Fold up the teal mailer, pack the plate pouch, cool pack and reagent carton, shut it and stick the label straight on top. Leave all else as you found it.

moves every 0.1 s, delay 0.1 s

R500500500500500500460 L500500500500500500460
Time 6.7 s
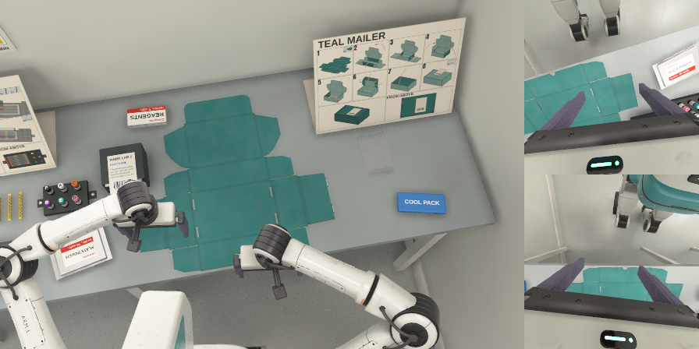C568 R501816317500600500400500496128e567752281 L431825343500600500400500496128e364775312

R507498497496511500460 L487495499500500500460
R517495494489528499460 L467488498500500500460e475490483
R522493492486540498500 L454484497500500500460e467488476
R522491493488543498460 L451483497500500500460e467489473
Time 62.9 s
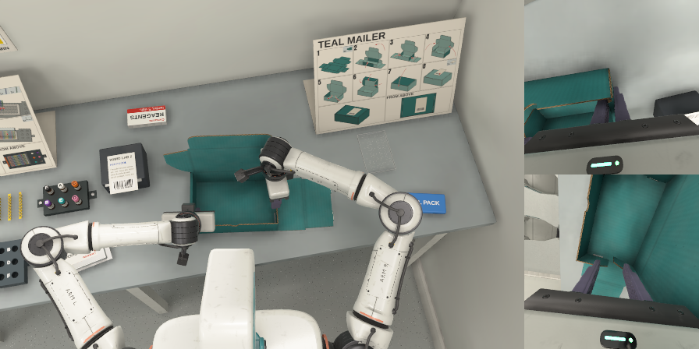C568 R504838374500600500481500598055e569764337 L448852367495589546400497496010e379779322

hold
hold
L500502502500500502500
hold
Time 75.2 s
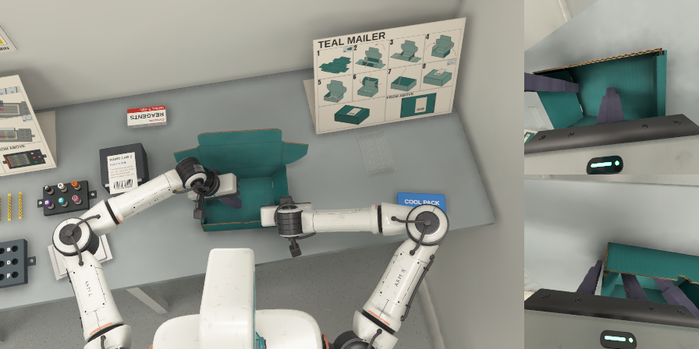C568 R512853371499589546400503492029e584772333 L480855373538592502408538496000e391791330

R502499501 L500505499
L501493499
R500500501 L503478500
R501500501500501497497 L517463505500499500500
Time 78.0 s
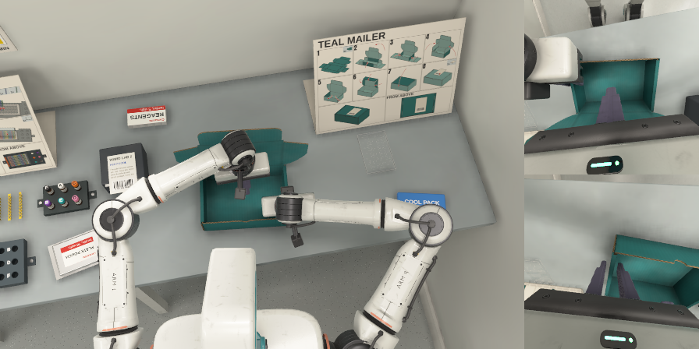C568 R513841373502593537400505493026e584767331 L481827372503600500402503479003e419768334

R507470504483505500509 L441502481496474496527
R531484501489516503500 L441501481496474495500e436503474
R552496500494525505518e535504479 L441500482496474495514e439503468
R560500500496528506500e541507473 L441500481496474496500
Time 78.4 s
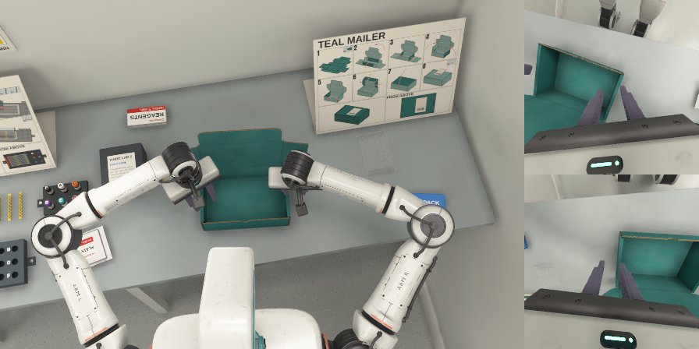C568 R524830375503599515401501513044e588764328 L452828363513599498421509439055e383769322

R560500499496528506509e537509472 L441501481496475496514
R559500499496529505500 L440502482496475495500
R559499500496529505508 L440501482496474495514
R560499500495528505500 L441501482497474496500
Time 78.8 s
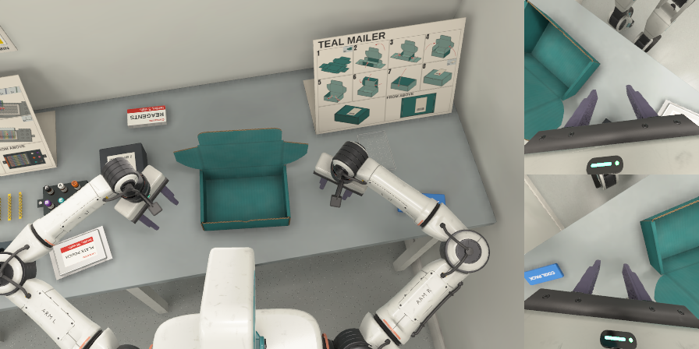C568 R547830375499600509413495549061e600767318 L430828356520598499446510416080e366773307

R560500500495528505509 L442501482497475496513
R559500500496528505500 L442501482496475496500
R559499500496528505509e514507480 L441501482496475496514
R559499500495528505500e511504481 L441501482497475496500
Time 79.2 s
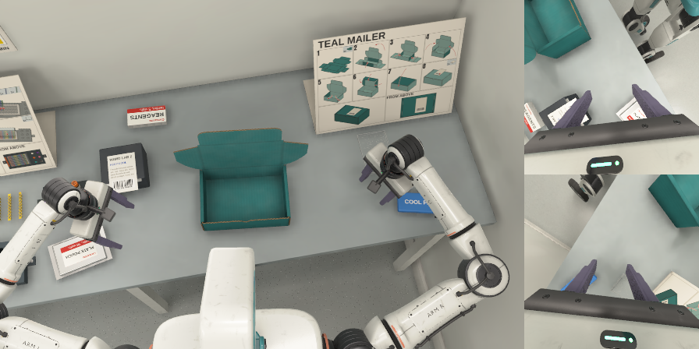C568 R573830375493600504442493581079e610773307 L404828348526596504483509402107e352780284

R559500500495529505509 L442502483497475496514
R559504500496529504500 L442505483496475496500
R550513500496526504500 L450513485496477496503
R532527500496520503500 L468528490497482497500
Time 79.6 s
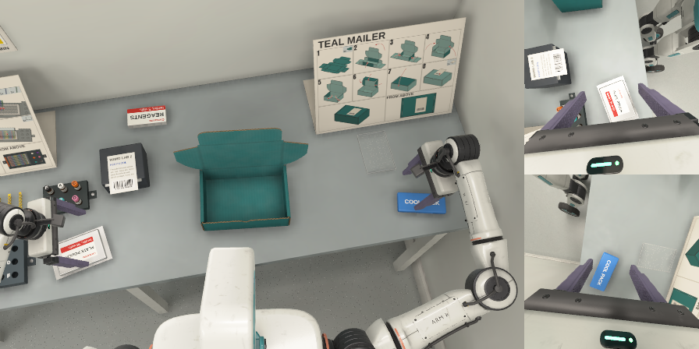C568 R601832375484599501487497599088e615777300 L377831339531594511525503403128e347787260

R515534501497514501500 L484535496498488498500
R506526501498508500500 L493527499498493499500
R503514500500504500503 L497514499499496500500
hold
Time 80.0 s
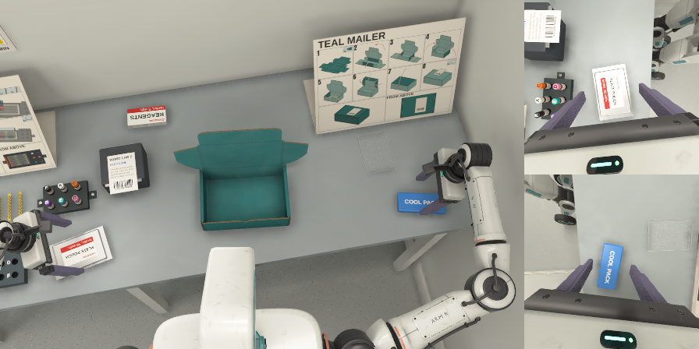C568 R605842375482598500501500600088e615779300 L372842338532594513537500407128e347789255

hold
hold
hold
L500500500
hold
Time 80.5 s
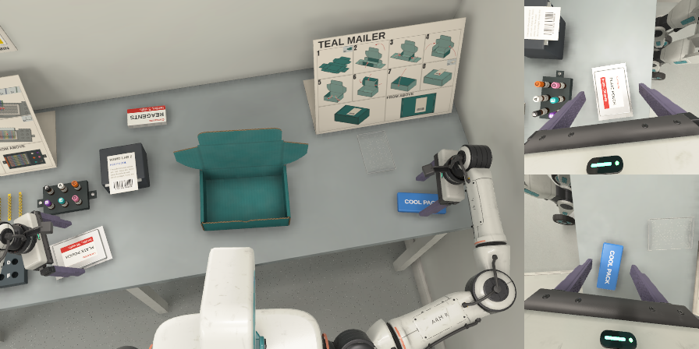C568 R606843375483598501502500600091e616780299 L372842338531594513538500407128e347789255

hold
hold
hold
L500500499
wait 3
R505515499499501500488 L500514500500500500493
R509529498500503500481 L500528500500500500486
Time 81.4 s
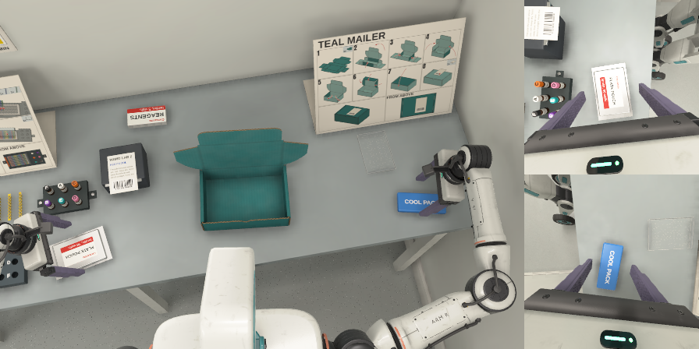C568 R606843375483598501502500600091e616780299 L372842338531594513538500407128e347789254

R507530498 L501530500
R503523499 L500523500
R501513500500500500500 L499513500
hold
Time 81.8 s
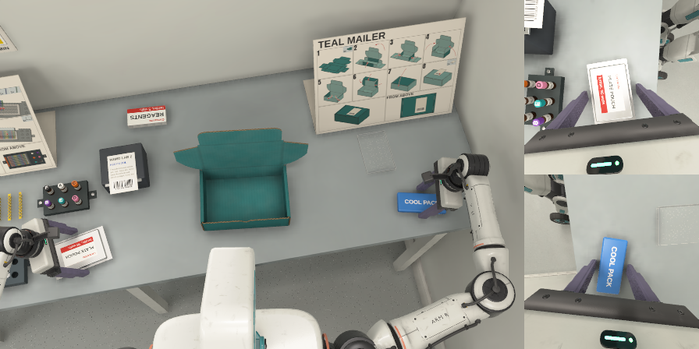C568 R608854374483598501504500600072e616783299 L372854338532594513538500407114e348790254

hold
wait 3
R500500500500500500497 L500500500500500500497
hold
hold
